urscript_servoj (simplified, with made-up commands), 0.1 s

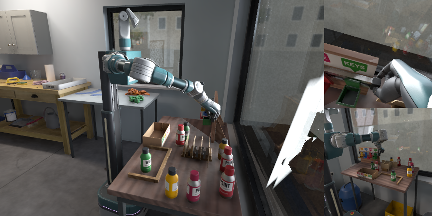R joints 91 35 -111 88 -123 36 -95, 655 -39 177, 1 38 -93, 100 -4 -1, 5, tips 12 33 123, 15 60 125, 7 45 63, -10 43 56, -22 42 51. Torso joints 771. Base. Camera 741 -1092 560, -34 89 -31, 93 37 2
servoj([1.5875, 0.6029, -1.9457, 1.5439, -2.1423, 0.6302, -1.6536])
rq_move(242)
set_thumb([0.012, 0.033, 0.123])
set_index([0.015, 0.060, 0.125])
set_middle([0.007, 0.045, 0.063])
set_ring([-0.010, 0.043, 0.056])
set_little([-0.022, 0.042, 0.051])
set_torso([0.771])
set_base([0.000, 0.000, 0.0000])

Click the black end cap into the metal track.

servoj([1.5807, 0.5754, -1.9371, 1.5405, -2.1487, 0.6302, -1.6387])
rq_move(255)
set_thumb([0.020, 0.072, 0.102])
set_index([0.025, 0.020, 0.100])
set_middle([0.006, 0.045, 0.063])
set_little([-0.021, 0.042, 0.051])
set_base([0.000, 0.000, 0.0005])
